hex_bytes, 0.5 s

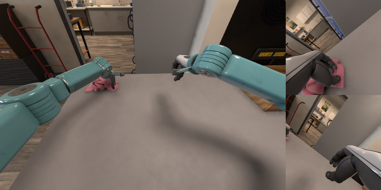R 151 284 443, -10 94 33, 0 -34 94, 25, tips 15 27 124, 21 67 126, 5 67 125. L -189 444 567, 0 100 2, 20 1 -98, 20, tips 15 -30 124, 21 -66 125, 4 -63 125. Base. Head 0 43. Camera 1284, 0 68 73, 100 0 0

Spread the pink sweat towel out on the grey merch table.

800800800800800800BDD8008008008008008008008008008067FA818800800800F4A8027B6801800858801800862802800800800800800
